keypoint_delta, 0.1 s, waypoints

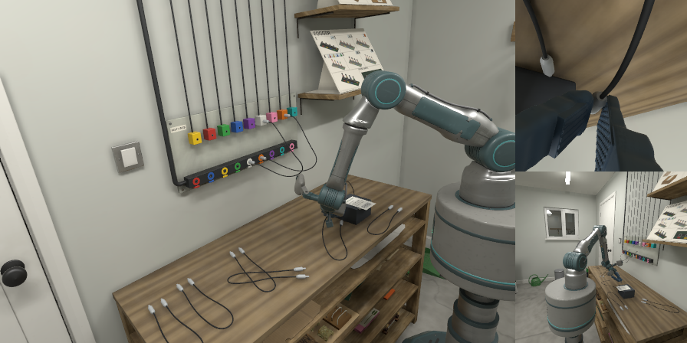R 231 639 1164, 9 65 76, -91 -26 33, 9. Base. Camera 716, -3 35 94, 100 9 0

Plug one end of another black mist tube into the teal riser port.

R513465502468503503482507493 B500499500
